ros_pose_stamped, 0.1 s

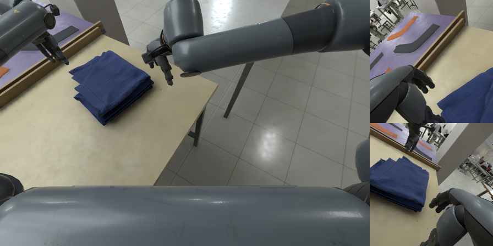R 503 76 191, -1 0 -100, 82 57 0, 82, tips 16 -3 124, 28 95 125, 6 96 125, -17 96 121. L 648 501 122, -19 -18 -97, -66 -70 26, 60, tips 16 -9 124, 27 -85 125, 6 -85 125, -16 -85 121. Base. Head 0 62. Camera 114 0 563, 47 0 -88, 0 -100 0
right_pose: {position: {x: 0.5030, y: 0.0757, z: 0.1909}, orientation: {x: -0.465, y: -0.885, z: 0.001, w: 0.003}}
right_gripper: {position: 0.0822}
right_thumb: {thumb_x: 0.0165, thumb_y: -0.0028, thumb_z: 0.1238}
right_index: {index_x: 0.0280, index_y: 0.0954, index_z: 0.1247}
right_middle: {middle_x: 0.0056, middle_y: 0.0963, middle_z: 0.1249}
right_ring: {ring_x: -0.0170, ring_y: 0.0957, ring_z: 0.1212}
left_pose: {position: {x: 0.6483, y: 0.5007, z: 0.1221}, orientation: {x: 0.921, y: -0.367, z: -0.052, w: 0.121}}
left_gripper: {position: 0.0597}
left_thumb: {thumb_x: 0.0165, thumb_y: -0.0088, thumb_z: 0.1237}
left_index: {index_x: 0.0270, index_y: -0.0849, index_z: 0.1249}
left_middle: {middle_x: 0.0056, middle_y: -0.0850, middle_z: 0.1248}
left_ring: {ring_x: -0.0160, ring_y: -0.0849, ring_z: 0.1212}
base: {forward: 0.0000, left: 0.0000, turn_left: 0.000}
head: {pan: 0.000, tilt: 1.082}

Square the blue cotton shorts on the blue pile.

right_pose: {position: {x: 0.5032, y: 0.0756, z: 0.1911}, orientation: {x: -0.465, y: -0.885, z: 0.001, w: 0.003}}
right_thumb: {thumb_x: 0.0166, thumb_y: -0.0029, thumb_z: 0.1237}
right_index: {index_x: 0.0277, index_y: 0.0957, index_z: 0.1247}
right_middle: {middle_x: 0.0056, middle_y: 0.0965, middle_z: 0.1249}
right_ring: {ring_x: -0.0167, ring_y: 0.0959, ring_z: 0.1212}
left_pose: {position: {x: 0.6485, y: 0.5016, z: 0.1351}, orientation: {x: 0.921, y: -0.367, z: -0.052, w: 0.121}}
left_gripper: {position: 0.0712}
left_thumb: {thumb_x: 0.0164, thumb_y: -0.0006, thumb_z: 0.1237}
left_index: {index_x: 0.0280, index_y: -0.0921, index_z: 0.1249}
left_middle: {middle_x: 0.0056, middle_y: -0.0927, middle_z: 0.1248}
left_ring: {ring_x: -0.0170, ring_y: -0.0925, ring_z: 0.1211}
